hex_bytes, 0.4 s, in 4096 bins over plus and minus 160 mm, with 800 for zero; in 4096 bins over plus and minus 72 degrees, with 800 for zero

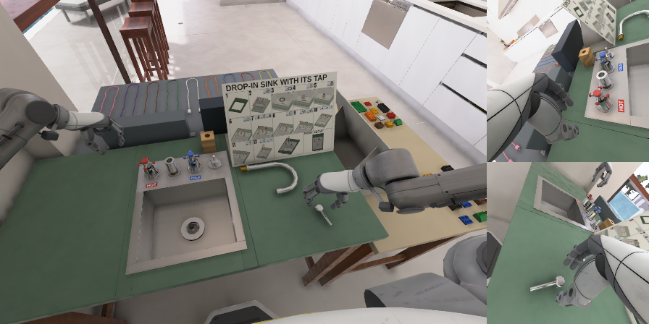R 246 596 327, 0 100 0, -95 0 30, 54, tips 13 16 134, 25 85 135, 7 85 135, -11 43 71. L -426 494 479, 0 100 0, -63 0 -78, 38, tips 14 -23 134, 25 -78 136, 7 -78 135, -11 -43 71. Base. Head -12 50. Camera 1496, 0 77 64, 100 0 0

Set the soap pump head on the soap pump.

7F47FE8337FF7FA7F27D080981F8068007EC8008007ED800800800800800800800800800800A1E800800800800800800800800800800800800800800800800800
